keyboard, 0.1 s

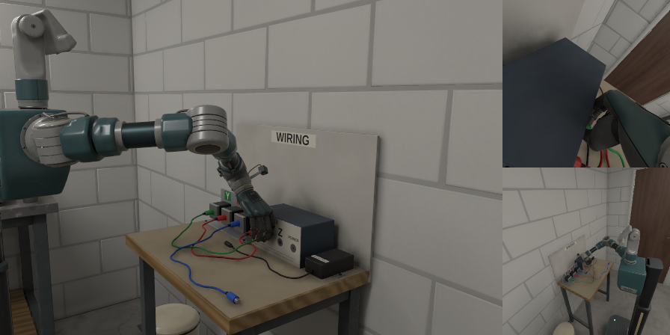R 41 398 1173, 11 99 7, 59 0 -81, 10, tips 13 36 123, 22 60 126, 4 61 126, -13 55 122, -28 54 109. Base. Camera 459, 0 16 99, 100 -1 0

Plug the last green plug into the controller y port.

> d1 w1 x10
